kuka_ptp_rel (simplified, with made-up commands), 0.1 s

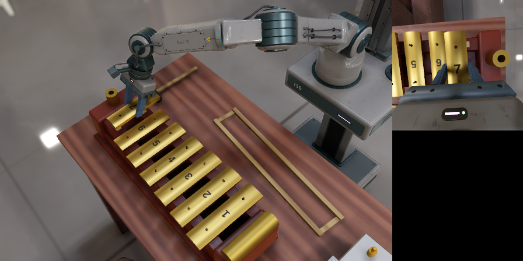R joints -2 56 -57 74 -113 -62 -64, 696 -284 1032, 39 1 -92, 2 -100 0, 49. Torso joints 559. Camera 1000 479 1970, -34 -49 -81, -76 64 -7

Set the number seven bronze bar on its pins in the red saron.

PTP_REL {A1 1.25, A2 1.12, A3 0.33, A4 -2.23, A5 0.13, A6 -0.46, A7 0.68}
GRIP(38.7)
